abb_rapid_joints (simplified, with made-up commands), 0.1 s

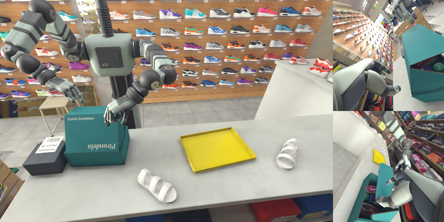R joints 143 -5 -18 95 -68 -15 -33, 517 -78 231, 1 24 -97, 42 88 22, 24, tips 13 14 105, 12 65 106, 6 36 62, -8 34 55. L joints 105 10 3 24 -69 -41 -14, 659 98 211, 9 -24 -96, -34 90 -26, 24, tips 13 -14 104, 13 -65 105, 6 -36 62, -8 -34 55. Torso joints 834. Base. Camera 1114 237 586, -80 8 -59, 11 99 -1
T_ROB_R: MoveAbsJ [142.6,-4.9,-18.3,95.4,-68.1,-14.8,-33.2], v10, fine, tool0;
T_ROB_R: g_MoveTo 23.8;
T_ROB_R: Set_thumb [12.6,14.1,104.5];
T_ROB_R: Set_index [12.3,64.7,105.7];
T_ROB_R: Set_middle [5.6,36.3,62.1];
T_ROB_R: Set_ring [-8.2,34.1,55.1];
T_ROB_L: MoveAbsJ [105.1,9.9,3.5,24.3,-68.5,-40.7,-14.3], v10, fine, tool0;
T_ROB_L: g_MoveTo 23.9;
T_ROB_L: Set_thumb [13.0,-14.1,104.5];
T_ROB_L: Set_index [12.6,-65.0,105.5];
T_ROB_L: Set_middle [5.6,-36.2,61.7];
T_ROB_L: Set_ring [-8.2,-34.3,55.3];
Set_torso [834.0];
Set_base [0.0,0.0,0.0];

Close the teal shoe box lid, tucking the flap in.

T_ROB_R: MoveAbsJ [141.6,-11.1,-15.2,88.4,-66.4,-19.3,-36.4], v300, fine, tool0;
T_ROB_R: Set_thumb [12.7,13.9,104.5];
T_ROB_R: Set_index [12.3,64.8,105.7];
T_ROB_R: Set_middle [5.5,36.4,61.6];
T_ROB_R: Set_ring [-8.2,33.9,54.7];
T_ROB_L: MoveAbsJ [104.0,3.6,5.4,20.6,-66.7,-47.9,-23.4], v300, fine, tool0;
T_ROB_L: g_MoveTo 24.0;
T_ROB_L: Set_thumb [13.1,-14.4,104.5];
T_ROB_L: Set_index [12.6,-64.4,105.4];
T_ROB_L: Set_middle [5.6,-36.2,61.8];
T_ROB_L: Set_ring [-8.2,-34.3,55.4];
